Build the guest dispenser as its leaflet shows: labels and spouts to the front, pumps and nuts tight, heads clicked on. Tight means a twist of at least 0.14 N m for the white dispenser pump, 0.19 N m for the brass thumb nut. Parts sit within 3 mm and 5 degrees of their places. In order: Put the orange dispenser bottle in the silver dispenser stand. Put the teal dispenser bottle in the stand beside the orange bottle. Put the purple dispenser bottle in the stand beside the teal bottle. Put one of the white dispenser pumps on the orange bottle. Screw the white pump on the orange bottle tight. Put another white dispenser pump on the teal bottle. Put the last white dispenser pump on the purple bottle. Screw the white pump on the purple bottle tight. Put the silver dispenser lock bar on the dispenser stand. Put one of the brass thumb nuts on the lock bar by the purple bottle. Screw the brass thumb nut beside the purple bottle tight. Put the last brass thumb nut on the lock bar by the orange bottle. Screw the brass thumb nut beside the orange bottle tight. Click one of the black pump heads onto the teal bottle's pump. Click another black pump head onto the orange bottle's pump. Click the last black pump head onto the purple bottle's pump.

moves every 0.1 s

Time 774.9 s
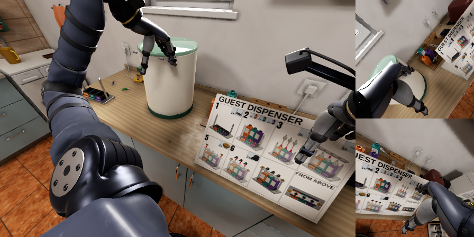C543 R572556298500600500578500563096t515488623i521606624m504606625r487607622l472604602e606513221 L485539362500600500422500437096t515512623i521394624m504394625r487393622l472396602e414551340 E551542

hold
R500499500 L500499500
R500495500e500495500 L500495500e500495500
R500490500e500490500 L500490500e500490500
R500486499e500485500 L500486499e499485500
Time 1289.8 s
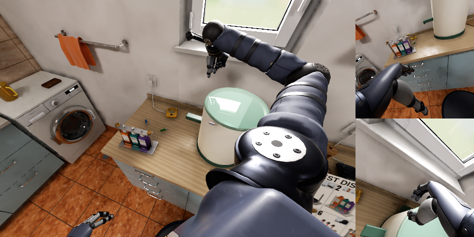C547 R541580407500600500554500584035t515522624i523571625m507571625r490541566l478539560e587549341 L434655258533594507493510401096t515512623i521394624m504394625r487393622l472396602e459626165 E456547

B500500425
B500500428
R499500500500501500500 B500500434
B500500442
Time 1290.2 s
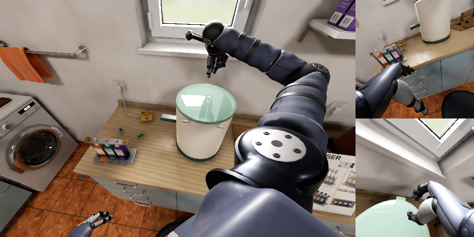C547 R540580407500600500555500584035t515522624i523571625m507571625r490541566l478539560e587549340 L434655258533594507493510401096t515512623i521394624m504394625r487393622l472396602e458626165 E456547

R498500499500500500500 B500500450
L499500499 B500500460
B500500472
R499499500 B500500485
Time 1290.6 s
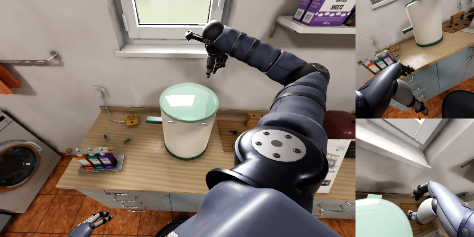C547 R540580407500600500555500584035t515522624i523571625m507571625r490541566l478539560e590549338 L434655258533594507493510401096t515512623i521394624m504394625r487393622l472396602e457626166 E456547

R497499500 L499500499
hold
hold
R500500500
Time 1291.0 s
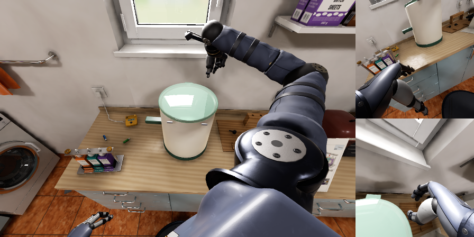C547 R540580407500600500555500584035t515522624i523571625m507571625r490541566l478539560e590549339 L434655257533594507493510401096t515512623i521394624m504394625r487393622l472396602e458626166 E456547

hold
hold
R506504499m500501500
R513510498
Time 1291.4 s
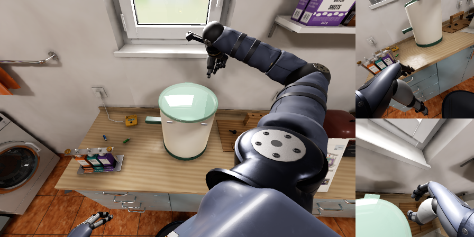C547 R542581407500600500555500584035t515522624i523571625m507572625r490541566l478539560e591549338 L434655257533594507493510401096t515512623i521394624m504394625r487393622l472396602e457626166 E456547

R523517496
R533523494
R544529492
R551534491
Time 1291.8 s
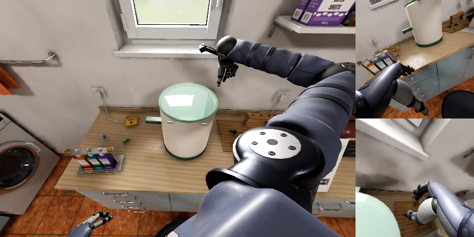C547 R554591405500600500555500584035t515522624i523571625m507572625r490541566l478539560e600544328 L434655257533594507493510401096t515512623i521394624m504394625r487393622l472396602e457626166 E456547

R552539491500499501500
R550543491
R547547492e511491480
R543551493e506497489
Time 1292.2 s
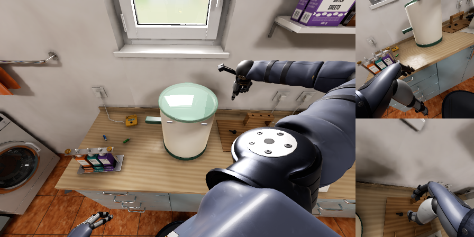C547 R579613401499600500554500584035t515522624i523571625m507572625r490541566l478539560e608538316 L434655258533594507493510401096t515512623i521394624m504394625r487393622l472396602e457626166 E456547

R538555494e502501497
R533558495
R527561496
R523563496500500499500
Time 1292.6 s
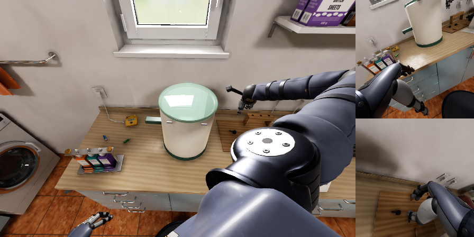C547 R593639399499600500554500584035t515522624i523571625m507572625r490541566l478539560e606540319 L434655257533594507493510401096t515512623i521394624m504394625r487393622l472396602e457626166 E456547

R518564497
R514563499
R509557499
R505549499
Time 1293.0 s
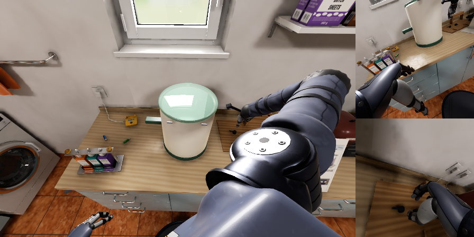C547 R598663398500600500554500584035t515522624i523571625m507572625r490541566l478539560e598550331 L434655257533594507493510401096t515512623i521394624m504394625r487393622l472396602e457626166 E456547

R502537500
R500526500
R500513499
hold
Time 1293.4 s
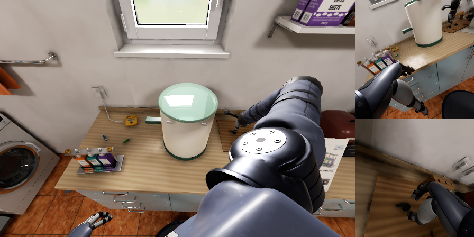C547 R599675398500600500554500584035t515522624i523571625m507572625r490541566l478539560e591558337 L434655257533594507493510401096t515512623i521394624m504394625r487393622l472396602e457626166 E456547

R500499500500500500500
hold
hold
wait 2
R499506500
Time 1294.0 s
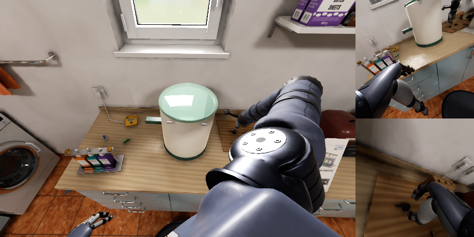C547 R599675398500600500554500584035t515522624i523571625m507572625r490541566l478539560e591558337 L434655257533594507493510401096t515512623i521394624m504394625r487393622l472396602e457626166 E456547

R499513500500499500500
R499518499
R499519500
R499516500
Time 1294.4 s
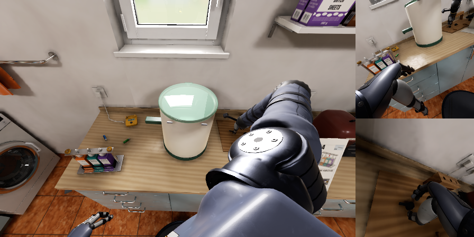C547 R599682398500600500553500585035t515522624i523571625m507572625r490541566l478539560e587563339 L434655257533594507493510401096t515512623i521394624m504394625r487393622l472396602e457626166 E456547

R499511500
R500505500
R500502499
hold
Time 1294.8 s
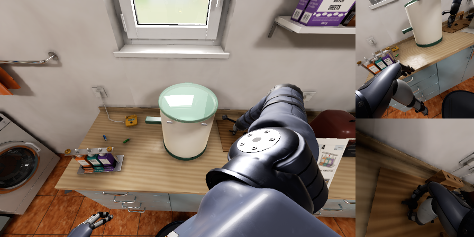C547 R599685398500600500553500585035t515522624i523571625m507572625r490541566l478539560e585566340 L434655257533594507493510401096t515512623i521394624m504394625r487393622l472396602e457626166 E456547

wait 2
Rt500507500i500493500m500491500
Rt500511500i500489500m500488500
Rt500510500i500490500m500489500
Rt500503500i500496500
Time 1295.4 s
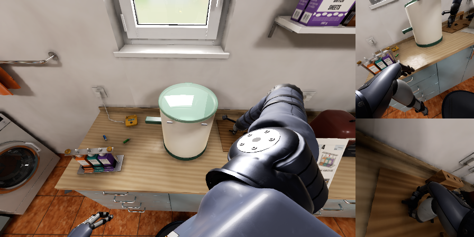C547 R599685398500600500553500585019t515529624i524562625m507563626r490541566l478539560e585566340 L434655257533594507493510401096t515512623i521394624m504394625r487393622l472396602e457626166 E456547

Rt501502499m500497498
Rt501510497i499497499m499494497r500500498l501500498
Rt502518494i499494497m499492495r500500497
Rt501519494i499493497m499491496r500500497l501500497
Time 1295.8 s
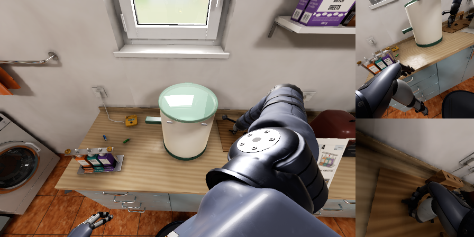C547 R599685398500600500553500585017t516530624i523562625m506562625r490541564l479539558e585566340 L434655257533594507493510401096t515512623i521394624m504394625r487393622l472396602e457626166 E456547

Rt501519494i499492497m500490496r500500497
Rr500500497l501500497
Rr500500497
Rt500518494r500500497l500500498
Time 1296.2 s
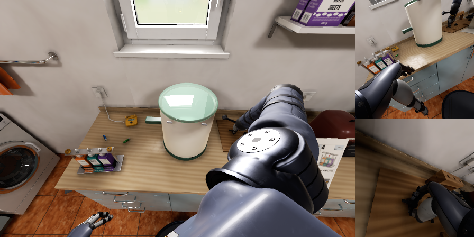C547 R599685398500600500553500585016t516530624i524561625m507562625r490540561l480539555e585566340 L434655257533594507493510401096t515512623i521394624m504394625r487393622l472396602e457626166 E456547

Rr500500497l500500498
R500493500
R500482500r500501498l500501498
R499468500
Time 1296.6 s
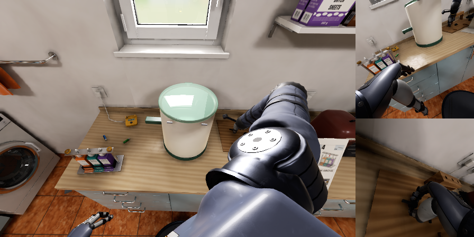C547 R599681398500600500553500585016t515531624i524561625m507562625r491540558l479540553e588563339 L434655257533594507493510401096t515512623i521394624m504394625r487393622l472396602e457626166 E456547

R498457500
R496448501r499501499l500501499
R493440501e531468470
R490436502500499500500
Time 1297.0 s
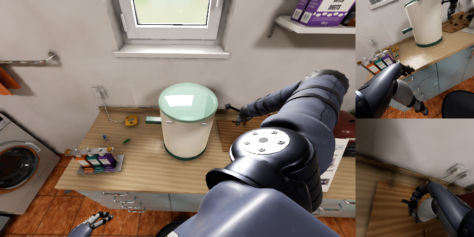C547 R597659398500600500553500585016t515531624i524561625m507562625r490542557l478541551e599548329 L434655257533594507493510401096t515512623i521394624m504394625r487393622l472396602e457626166 E456547

R487436501499498500500r500501499l500501499
R483437502499496501500
R479437503499495501500
R476438503500493500500e511487478
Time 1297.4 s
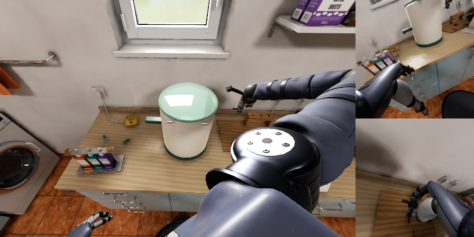C547 R590631399500600499549501587016t515531624i524561625m507562625r490542556l478542551e607538317 L434655257533594507493510401096t515512623i521394624m504394625r487393622l472396602e457626166 E456547

R472441502500491500500e508492483
R467444500499489501500e505494488
R462447499499487501500
R456451499499485500500
